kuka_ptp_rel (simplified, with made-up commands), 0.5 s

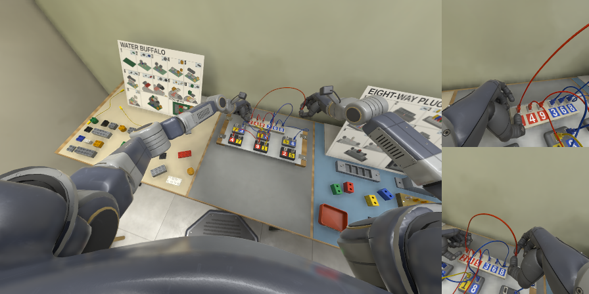R joints 71 74 -93 94 64 -41 51, 573 -279 189, 17 43 -89, 97 -25 6, 1, tips 19 34 107, 19 55 108, 6 45 63, -10 43 56, -22 42 51. L joints 3 57 -69 37 88 -31 16, 640 -99 56, -18 -66 -73, -98 17 8, 17, tips 17 -25 106, 17 -69 108, 7 -44 74, -10 -41 65, -21 -40 59. Torso joints 588. Base. Camera 100 5 670, 49 5 -87, 9 -100 0

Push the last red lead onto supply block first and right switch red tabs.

R: GRIP(0.0)
L: PTP_REL {A1 0.17, A2 1.23, A3 -2.99, A4 1.25, A5 -4.33, A6 0.34, A7 3.74}
L: GRIP(16.8)
L: SET_ring({ring_x 0.0, ring_y 1.0, ring_z 0.5})
